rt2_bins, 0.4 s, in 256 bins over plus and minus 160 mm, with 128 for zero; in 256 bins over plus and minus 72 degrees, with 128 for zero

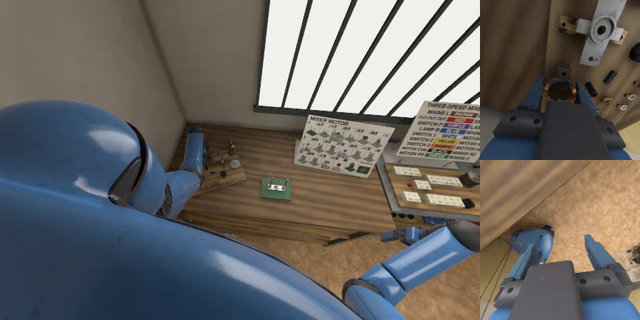R 452 -440 201, 0 0 -100, 0 -100 0, 94. L 473 506 42, 0 0 -100, -67 -74 0, 59. Base. Head 30 58. Camera 91 35 921, 46 26 -85, 50 -87 0

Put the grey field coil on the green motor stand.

0 128 128 128 128 128 128 0 128 128 146 128 128 128 121 128 128 128 128 128
